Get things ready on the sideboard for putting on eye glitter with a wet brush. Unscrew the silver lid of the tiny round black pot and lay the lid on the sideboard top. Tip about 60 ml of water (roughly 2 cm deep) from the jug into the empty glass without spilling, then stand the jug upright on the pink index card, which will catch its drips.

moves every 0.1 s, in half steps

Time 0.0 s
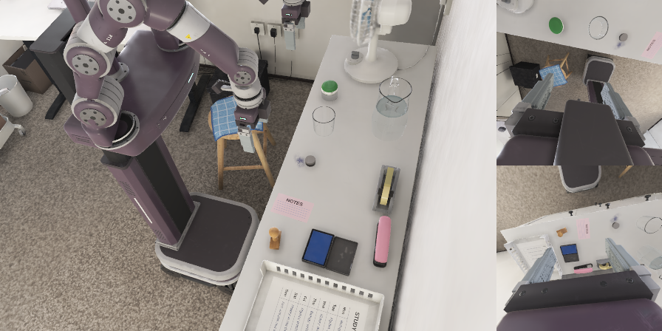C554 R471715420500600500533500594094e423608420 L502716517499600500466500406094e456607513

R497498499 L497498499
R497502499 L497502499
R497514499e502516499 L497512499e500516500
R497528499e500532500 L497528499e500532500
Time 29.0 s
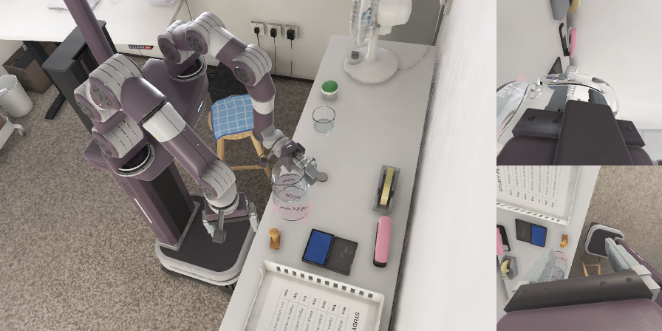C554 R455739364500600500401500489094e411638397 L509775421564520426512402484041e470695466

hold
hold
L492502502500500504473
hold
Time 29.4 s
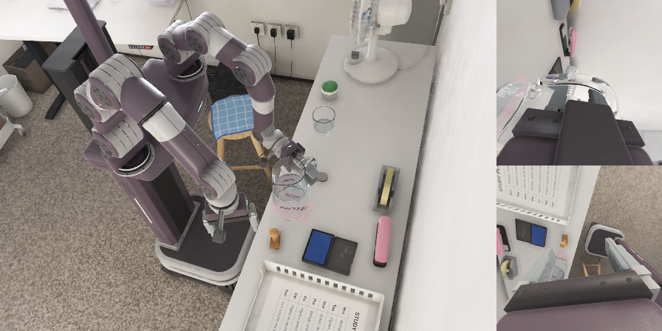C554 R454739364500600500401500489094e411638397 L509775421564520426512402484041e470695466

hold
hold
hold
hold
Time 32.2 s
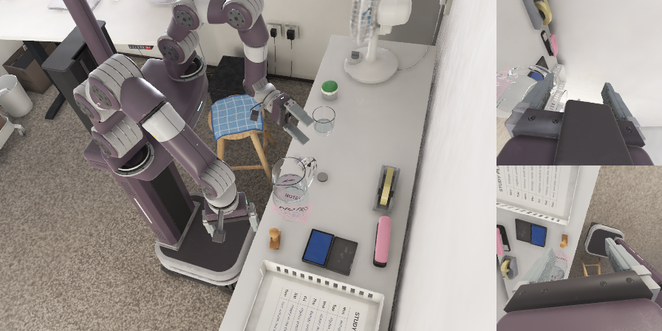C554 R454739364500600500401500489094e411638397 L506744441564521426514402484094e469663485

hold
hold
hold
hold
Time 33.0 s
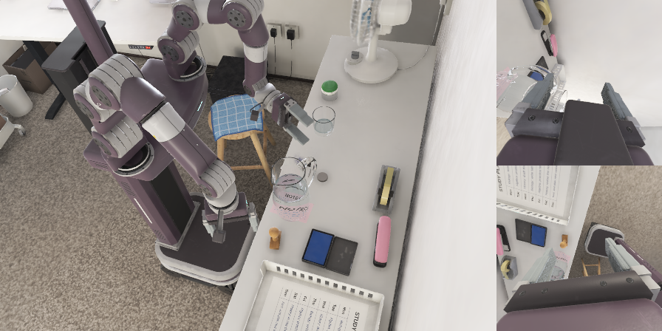C554 R454739364500600500401500489094e411638397 L506744441564521426514402484094e469663485

done
